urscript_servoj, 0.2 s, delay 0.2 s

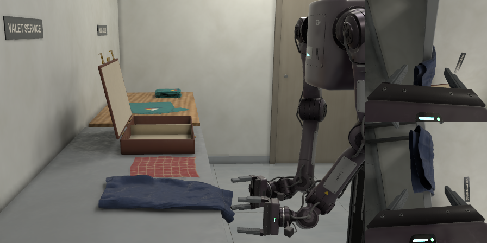R joints -6 4 -56 33 67 43 -37, 362 -107 -15, 97 24 1, -1 0 100, 96. L joints -12 -4 -37 39 49 52 -59, 365 68 -17, 99 -15 0, 0 0 100, 96. Torso joints 878. Base. Camera 581 1324 571, -2 -98 -21, -100 2 0
servoj([-0.1131, 0.0692, -0.9804, 0.5834, 1.1611, 0.7504, -0.6465]) # right
rq_move(33) # right
servoj([-0.2010, -0.0690, -0.6519, 0.6819, 0.8494, 0.9155, -1.0367]) # left
rq_move(32) # left
set_torso([0.878])
set_base([0.000, 0.000, 0.0000])

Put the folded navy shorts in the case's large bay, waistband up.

servoj([-0.0302, 0.0242, -0.9475, 0.5148, 1.0912, 0.7526, -0.6705]) # right
servoj([-0.1094, -0.1016, -0.6300, 0.6089, 0.8033, 0.8958, -1.0555]) # left
set_base([0.000, 0.000, 0.0001])
